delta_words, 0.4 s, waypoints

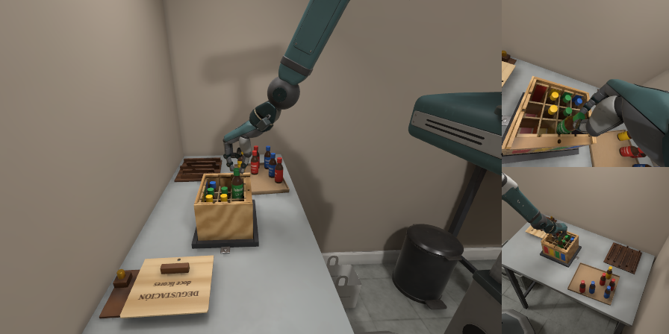R -42 280 602, -5 100 -7, -89 -1 46, 6, tips 16 31 125, 16 61 126, 7 44 69. Base. Camera 1254, 0 42 91, 100 1 0

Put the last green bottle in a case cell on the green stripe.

R right 2 down 21 away 2 tipnear 14 cw 21 tipleft 11 close 6t500505499i501495499m500500500
